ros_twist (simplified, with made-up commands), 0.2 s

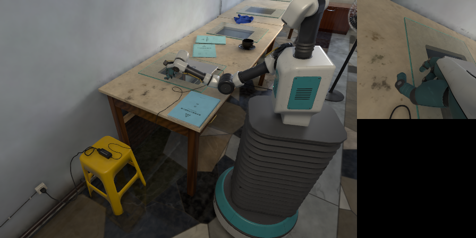R 672 -361 845, 6 3 -100, 65 -76 1, 17, tips 57 54 106, 18 107 118, 3 65 118, -11 46 99, -18 41 77. Base. Camera 337 887 1579, 17 -74 -65, -98 -21 -2

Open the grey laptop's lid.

twist: {linear: {x: 0.000, y: 0.000, z: 0.000}, angular: {x: 0.00, y: 0.00, z: 0.00}}
gripper: {position: 0.031}
thumb: {thumb_x: -0.043, thumb_y: 0.127, thumb_z: -0.084}
index: {index_x: 0.020, index_y: 0.060, index_z: -0.044}
middle: {middle_x: 0.003, middle_y: 0.203, middle_z: -0.097}
ring: {ring_x: -0.012, ring_y: 0.278, ring_z: -0.082}
little: {little_x: -0.060, little_y: 0.279, little_z: -0.024}
cmd_vel: {linear: {x: 0.000, y: 0.000}, angular: {z: 0.00}}
